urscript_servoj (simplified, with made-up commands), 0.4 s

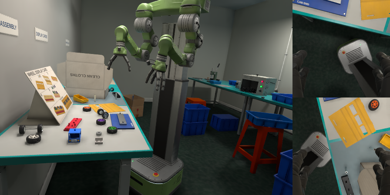R joints -5 -52 80 97 113 163 162, 353 -146 1060, 10 11 -99, 69 -72 -1, 126, tips 18 -74 147, 18 73 147, -18 73 147, -18 -73 147. L joints 3 -55 77 91 64 -140 120, 348 170 997, 6 -16 -99, -43 -90 12, 126, tips 18 74 147, 18 -74 147, -18 -74 147, -18 74 147. Torso joints 815. Base. Camera 1220 815 1159, -76 -61 -22, -64 76 9
right: servoj([-0.0948, -0.9081, 1.3885, 1.6909, 1.9718, 2.8490, 2.8193])
right: rq_move(0)
right: set_thumb([0.018, -0.074, 0.147])
right: set_index([0.018, 0.073, 0.147])
right: set_middle([-0.018, 0.073, 0.147])
right: set_ring([-0.018, -0.073, 0.147])
left: servoj([0.0455, -0.9680, 1.3454, 1.5816, 1.1102, -2.4446, 2.0884])
left: rq_move(0)
left: set_thumb([0.018, 0.074, 0.147])
left: set_index([0.018, -0.074, 0.147])
left: set_middle([-0.018, -0.074, 0.147])
left: set_ring([-0.018, 0.074, 0.147])
set_torso([0.815])
set_base([0.000, 0.000, 0.0000])

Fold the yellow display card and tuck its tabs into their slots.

right: servoj([-0.1260, -0.8210, 1.3058, 1.6439, 2.0870, 2.6643, 2.5075])
right: rq_move(52)
right: set_thumb([0.018, -0.058, 0.146])
right: set_index([0.018, 0.057, 0.146])
right: set_middle([-0.018, 0.057, 0.146])
right: set_ring([-0.018, -0.057, 0.146])
left: servoj([0.0111, -0.9339, 1.1411, 1.6924, 1.1417, -2.0539, 1.9055])
set_base([0.000, 0.000, 0.0002])
